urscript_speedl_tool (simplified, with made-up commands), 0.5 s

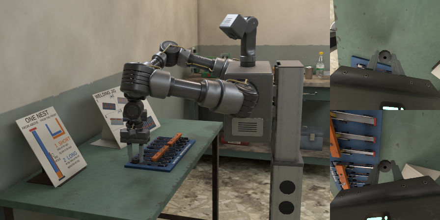R -156 565 1773, -1 100 0, -100 -1 -1, 33. L -135 574 1487, -1 100 0, -97 -1 24, 33. Base. Camera 655, -1 24 97, 100 3 0

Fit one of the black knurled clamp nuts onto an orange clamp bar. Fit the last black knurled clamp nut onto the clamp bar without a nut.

right: speedl(in_tool([-0.062, -0.275, 0.000, -0.02, 0.01, -1.89]), a=5)
right: rq_move(193)
left: speedl(in_tool([-0.260, -0.098, -0.011, 0.01, 0.00, -1.40]), a=5)
left: rq_move(192)
set_base([0.000, 0.000, 0.000])
